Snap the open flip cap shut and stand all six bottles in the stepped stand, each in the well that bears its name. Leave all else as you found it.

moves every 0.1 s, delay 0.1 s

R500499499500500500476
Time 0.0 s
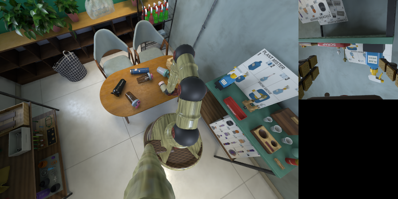C569 R618714339599507490510500600132e550604349

R499499500500502501500
R498499502500505501500
R495500507501510503500
R492501511502517505500
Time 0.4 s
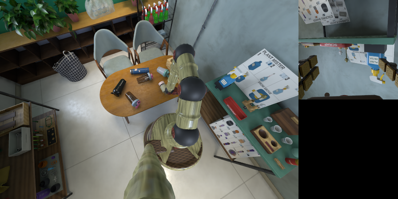C569 R617714340598509485515501599129e550604349

R488501516502523507500
R485503519503527508500
R484503520504529508500
R484503521505529508500
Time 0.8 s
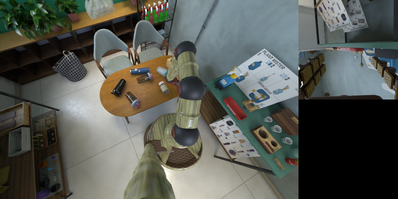C569 R611715347586519453548500588108e551601351

R484503521506529507500
R483503521507530506500
R483503521507530506500
R483502521508529505500
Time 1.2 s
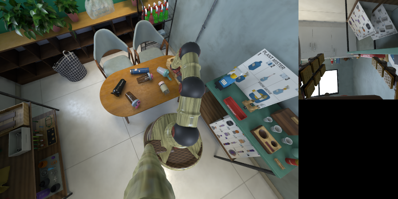C569 R603717357556532423581500559108e558605354

R483503521508529504500
R482503521508529503500
R482503522509530502500
R482502522509530501500
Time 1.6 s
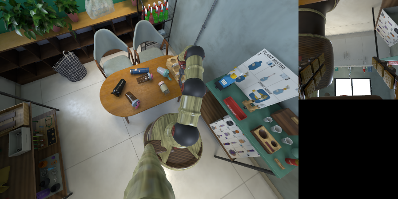C569 R595720367518544412598500520108e568612355

R482502522509529500500
R482503522509529500500
R482502523509530499500
R482502522509530498500
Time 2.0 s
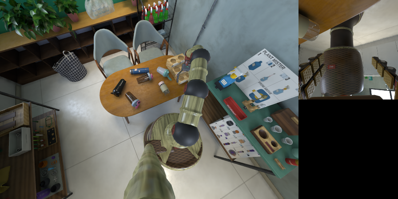C569 R587721377481555419597500477108e578616354

R483502523508530496500
R482502524508530496500
R482503524508530495500
R483503524507530494500
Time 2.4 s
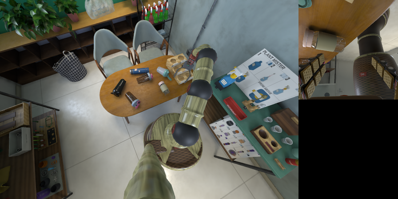C569 R579723388453565441578500438108e584613351

R483502524506530494500
R483502524506530493500
R483502524505530492500
R484502524504530492500
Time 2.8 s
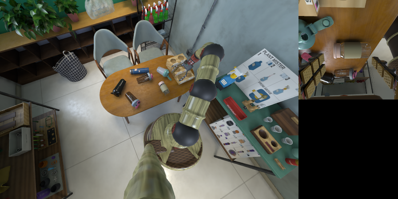C569 R572725399441575470544499410108e586603347

R484502524503530492500
R484502524502530491500
R484503524501530491500
R484502524501529491500
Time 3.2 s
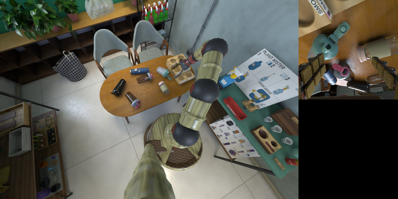C569 R566727410444583498502499400108e583593344

R484502523500529491500
R484502523498529491500
R485502520497528492500
R488501518498525493500
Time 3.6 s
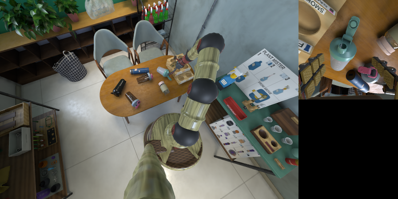C569 R559729421459589517459499409108e574586343

R491500513498519495500
R494500507499512497500
R496499503500506498500
R498499500500502499500
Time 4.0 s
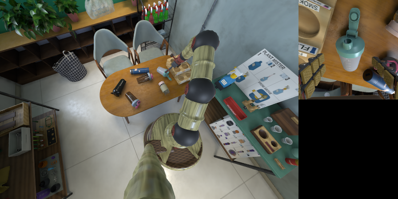C569 R556729426469592524438500422108e567583344

hold
hold
R500498499
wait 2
R500497498
hold
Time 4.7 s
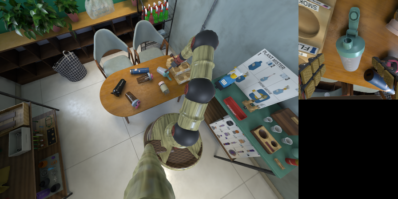C569 R556729426470592524437500422108e566583344

R500497498
hold
hold
R495502500
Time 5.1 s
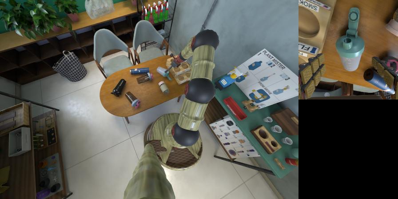C569 R556729426470592524437500422108e566583344

R491508501
R489516501
R489523501499500500500
R492528500
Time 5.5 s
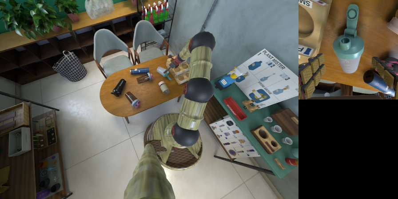C569 R553735427470593524437500422108e564586346

R497531499
R500529499
R501525499
R500517499
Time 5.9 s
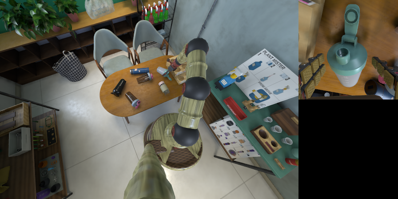C569 R551748427470593523438499422108e564597350

R500510498
R500503499501500499500
hold
hold
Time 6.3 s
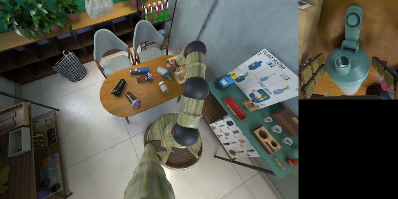C569 R552753427471593523438500422108e564601351

R500498499500500500460
R500498499500500500460
R500498499500500500460
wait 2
R499499499500500500460
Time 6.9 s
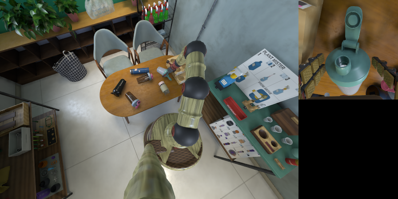C569 R552752427471593523438500422107e564601351

R499499499500500500460
R499498499500500500460
R500498499501500500490
R500498499501500500490
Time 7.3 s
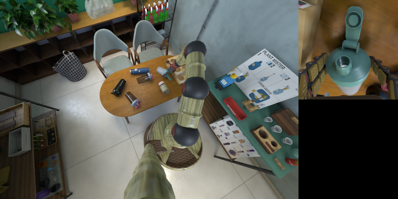C569 R552753427471593523438500422092e564601351

R500498498500500500490
hold
hold
hold
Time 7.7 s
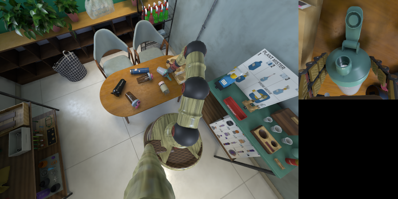C569 R552752427471593523438500422092e564601351

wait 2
R500489499
R500479499
R500470500
R499469499
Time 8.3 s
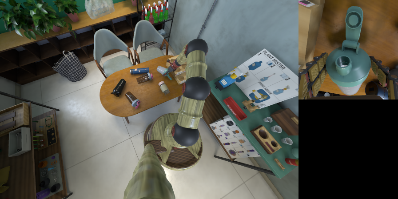C569 R552747427471593524437500422092e564598350

R499473499
R499481499
R500490500
hold
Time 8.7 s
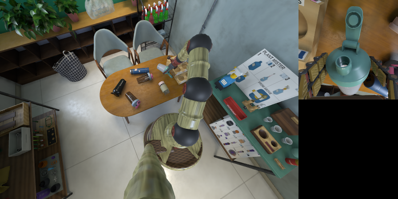C569 R552738427471593523438500422092e563590347

R500498499
hold
hold
R499498499500499498500
R498497499499497494500
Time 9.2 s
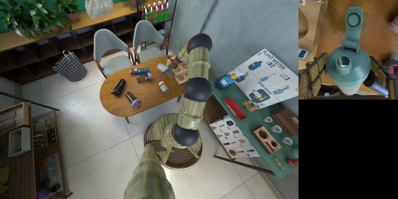C569 R552737427471593523438500422092e563589347

R497496499498494488500
R495494499497491484500
R494493500496489480500
R494492501496488478500
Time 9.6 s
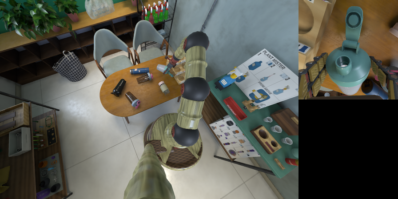C569 R551737427483597519445507417092e557587348

R494492501496488476500
R494491502496487475500
R494491502495487475500
R494490503496487475500
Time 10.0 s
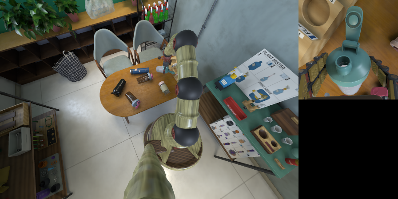C569 R548734427513598512466516407092e544587349

R495490502496487474500
R494490501496487474500
R494490502496486475500
R494490503496486475500
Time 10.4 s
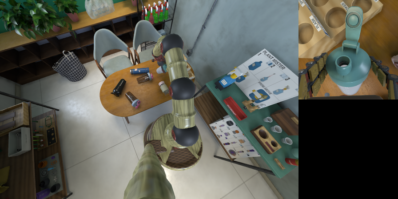C569 R546731429545588511491517402092e529592350

R494493502496487475500
R493496501496487475500
R494502501496487477500
R495508501497489480500
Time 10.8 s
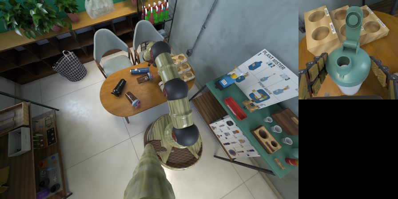C569 R543728430571568518515510402092e517603350

R497509500498492485500
R499507500499494490500
R500502499499497495500
hold
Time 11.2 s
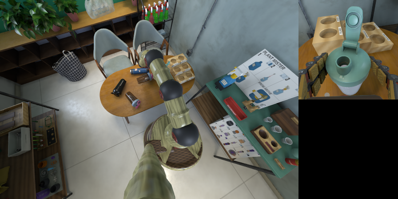C569 R542732431582551525529501404092e511615350

hold
hold
hold
hold
hold
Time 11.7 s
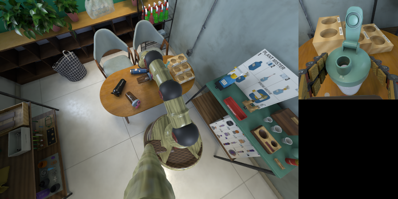C569 R542732431583550526530500405092e510616350

R502499500
hold
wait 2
R501499498
R501501499
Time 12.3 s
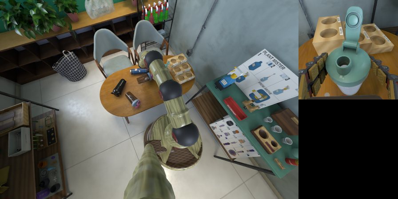C569 R542733431583550526530500404092e510616351

R501503499501499500500
R501504499
R501504499
R501504499
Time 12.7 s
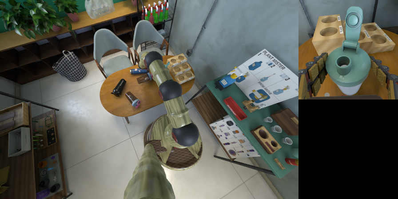C569 R542735431583550527530501405092e510617351

R501504499
R501498499
hold
hold
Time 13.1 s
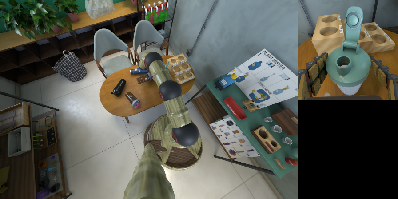C569 R542735431583550527531501405092e510619351

hold
hold
hold
R501498499500500500514
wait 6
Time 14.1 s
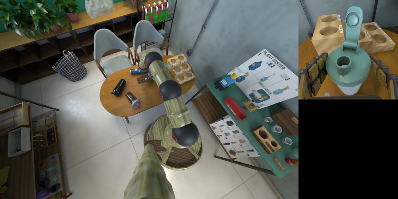C569 R542735431583550527530500405093e510618351

hold
hold
hold
R500497499
R497493498
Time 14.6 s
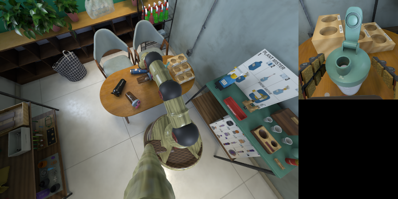C569 R542735431583550527530500405106e510618351

R494486496500500501500
R491476494500501504500
R490468493499502509500
R491460494497502516500
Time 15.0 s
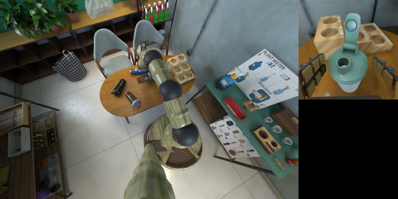C569 R539730429581552526530501405106e509612349

R496457494496503521460
R504458494496504526460
R511466495495505529460
R518474498495505530500
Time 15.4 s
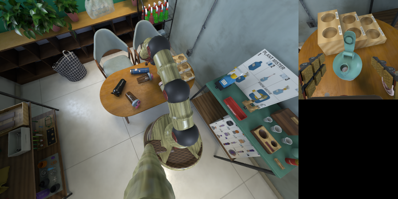C569 R537713427564574521526505404105e518586343

R523481500495505530460
R526486502495504531462
R528489502495504531500
R529489503496504530500
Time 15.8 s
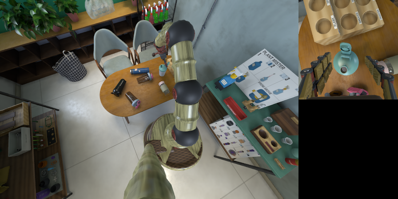C569 R545705427527595512517507402075e537570339

R528490502496504530500
R527490502496504531500
R525493502496504531500
R521497504496504530500
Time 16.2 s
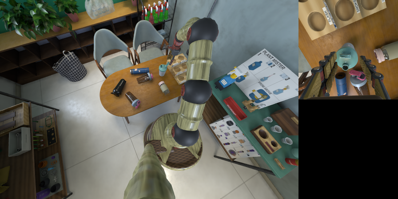C569 R556701428485599505508506401054e558570340

R515503503496504529500
R507508502497504527500
R502510501497503522500
R500507500498502515500
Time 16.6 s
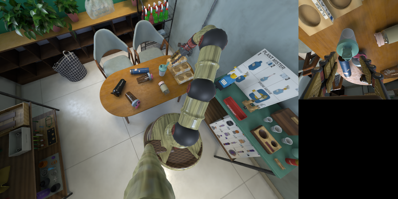C569 R562702430446584502501502400054e576584345

R499503499499501509500
hold
hold
R499499499
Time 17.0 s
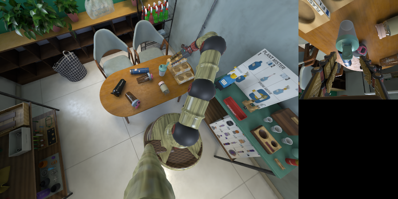C569 R562705430434576500499500400054e581592347

hold
hold
hold
R498498498
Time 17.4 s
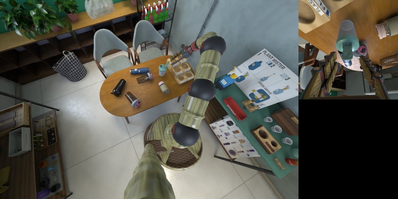C569 R562705430434575501499500400054e581592347

R497499498
hold
hold
hold
R493504500
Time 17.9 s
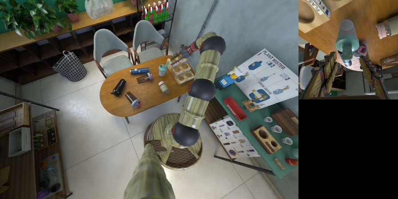C569 R562705430434575501499500400054e581592347

R486510501
R482516500
R483516500
R486514499
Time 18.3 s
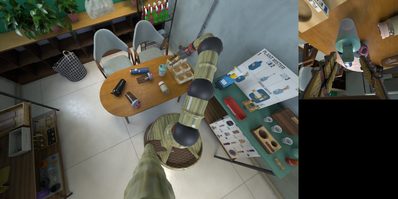C569 R557710431434575500499500400054e579595349

R490509499
R495504498
hold
hold
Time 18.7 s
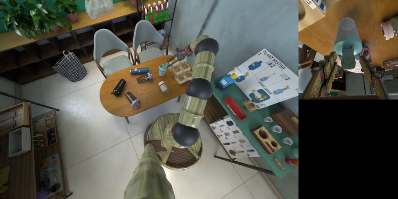C569 R553715431434575500499500400054e577597350

R499498499501500500464
R499498499
hold
hold
